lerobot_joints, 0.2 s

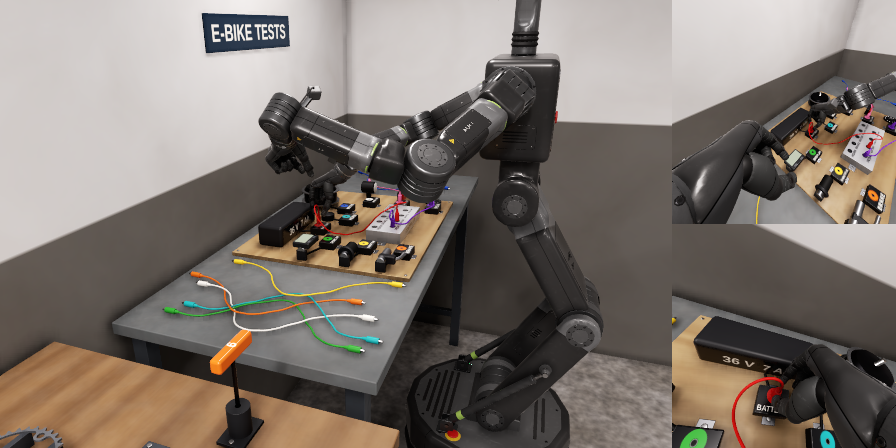R joints 60 3 -82 73 23 -71 97, 538 101 900, 7 27 -96, 97 -25 0, 8, tips 15 30 124, 15 64 126, 7 43 74, -10 41 66, -21 39 60. L joints 41 62 -15 77 107 -92 -13, 439 400 1112, -29 -49 -82, -87 50 1, 10, tips 15 -29 125, 15 -64 126, 6 -44 74, -10 -40 66, -21 -39 60. Torso joints 388. Base. Camera -69 1474 1421, 35 -87 -35, -93 -36 -2
{"right_j1.pos": 60.5, "right_j2.pos": 2.6, "right_j3.pos": -82.4, "right_j4.pos": 73.3, "right_j5.pos": 22.7, "right_j6.pos": -71.3, "right_j7.pos": 97.1, "right_grip.pos": 9, "right_thumb_x.pos": 14.9, "right_thumb_y.pos": 30.3, "right_thumb_z.pos": 124.4, "right_index_x.pos": 15.3, "right_index_y.pos": 63.6, "right_index_z.pos": 125.5, "right_middle_x.pos": 6.6, "right_middle_y.pos": 43.4, "right_middle_z.pos": 74.1, "right_ring_x.pos": -9.7, "right_ring_y.pos": 40.6, "right_ring_z.pos": 66.3, "right_little_x.pos": -21.1, "right_little_y.pos": 39.2, "right_little_z.pos": 59.5, "left_j1.pos": 41.0, "left_j2.pos": 62.4, "left_j3.pos": -14.9, "left_j4.pos": 76.7, "left_j5.pos": 107.1, "left_j6.pos": -92.0, "left_j7.pos": -13.4, "left_grip.pos": 11, "left_thumb_x.pos": 14.9, "left_thumb_y.pos": -28.9, "left_thumb_z.pos": 124.6, "left_index_x.pos": 15.5, "left_index_y.pos": -64.3, "left_index_z.pos": 125.7, "left_middle_x.pos": 6.1, "left_middle_y.pos": -43.8, "left_middle_z.pos": 74.4, "left_ring_x.pos": -10.0, "left_ring_y.pos": -40.1, "left_ring_z.pos": 66.3, "left_little_x.pos": -21.3, "left_little_y.pos": -39.2, "left_little_z.pos": 59.7, "t1.pos": 388.1, "forward.pos": 0.0, "left.pos": 0.0, "turn_left.pos": 0.0}

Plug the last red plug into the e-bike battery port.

{"right_j1.pos": 60.5, "right_j2.pos": 2.3, "right_j3.pos": -82.3, "right_j4.pos": 72.9, "right_j5.pos": 22.7, "right_j6.pos": -71.1, "right_j7.pos": 97.0, "right_grip.pos": 4, "right_thumb_x.pos": 14.9, "right_thumb_y.pos": 34.3, "right_thumb_z.pos": 124.4, "right_index_x.pos": 15.3, "right_index_y.pos": 59.7, "right_index_z.pos": 125.6, "right_middle_x.pos": 6.6, "right_middle_y.pos": 43.4, "right_middle_z.pos": 73.6, "right_ring_x.pos": -9.7, "right_ring_y.pos": 40.6, "right_ring_z.pos": 66.4, "right_little_x.pos": -21.6, "right_little_y.pos": 39.4, "right_little_z.pos": 59.1, "left_j1.pos": 41.0, "left_j2.pos": 62.4, "left_j3.pos": -14.9, "left_j4.pos": 76.7, "left_j5.pos": 107.0, "left_j6.pos": -91.9, "left_j7.pos": -13.4, "left_grip.pos": 11, "left_thumb_x.pos": 14.9, "left_thumb_y.pos": -28.9, "left_thumb_z.pos": 124.6, "left_index_x.pos": 14.9, "left_index_y.pos": -64.5, "left_index_z.pos": 125.8, "left_middle_x.pos": 6.1, "left_middle_y.pos": -43.7, "left_middle_z.pos": 74.4, "left_ring_x.pos": -10.0, "left_ring_y.pos": -40.2, "left_ring_z.pos": 66.3, "left_little_x.pos": -20.6, "left_little_y.pos": -39.3, "left_little_z.pos": 59.2, "t1.pos": 388.1, "forward.pos": 0.1, "left.pos": 0.0, "turn_left.pos": 0.0}
